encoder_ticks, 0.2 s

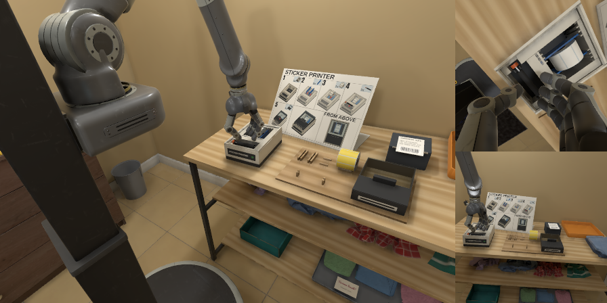R joints -13 47 -17 122 65 17 -39, 527 -10 121, 11 3 -99, 85 -52 8, 30, tips 0 -28 176, 30 25 179, 0 26 178, -30 25 178. Torso joints 922. Base. Camera -122 -580 572, 59 62 -52, 67 -73 -11
1902,2579,1858,3439,2787,2241,1606,30,0,-28,176,30,25,179,0,26,178,-30,25,178,922,0,0,2048

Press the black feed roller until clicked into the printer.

1944,2568,1902,3465,2990,2196,1584,30,0,-29,176,30,26,179,0,26,178,-30,26,178,923,0,0,2048
